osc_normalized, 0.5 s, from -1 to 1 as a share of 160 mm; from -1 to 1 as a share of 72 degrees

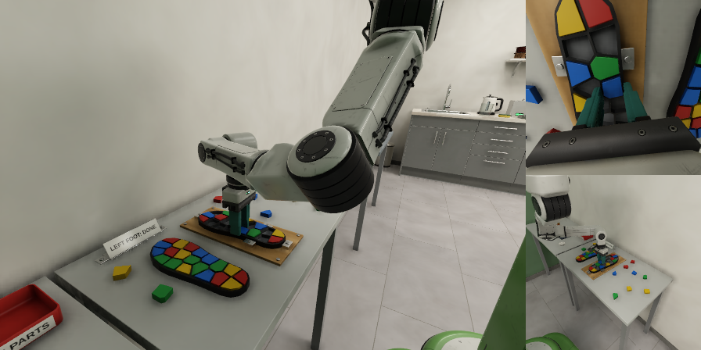R 652 73 34, 0 0 -100, 5 100 0, 34. Base. Camera 361 640 414, 35 -88 -33, -92 -38 3

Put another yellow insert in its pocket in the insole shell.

[0.110, 0.153, 0.150, -0.001, 0.000, -0.087, 0.06, 0.000, 0.000, 0.000]
